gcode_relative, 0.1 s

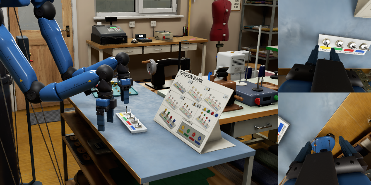R 555 -139 102, 0 0 -100, 0 -100 0, 94. L 524 223 94, 7 0 -100, 55 -83 4, 40. Base. Camera 1058 -1392 652, -26 92 -29, 96 27 1

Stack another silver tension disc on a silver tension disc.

T2 G91 G1 X-16.8 Y20.4 Z-2.0 A0.4 B-0.4 C-0.6 S39.9
